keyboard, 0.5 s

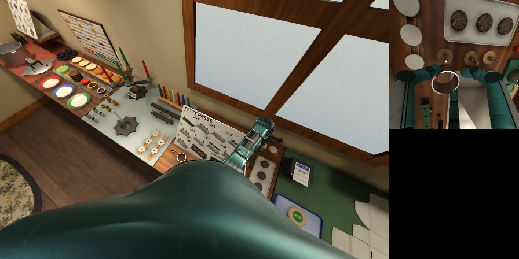R 354 723 314, -5 99 -16, -83 -14 -55, 53, tips 0 -40 152, 21 12 149, -35 20 153. Base. Camera 838, 0 86 51, 100 0 0

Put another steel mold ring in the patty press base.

> d9 r3 s22 i1 e2 x12 index 0 1 -1 middle 0 1 0
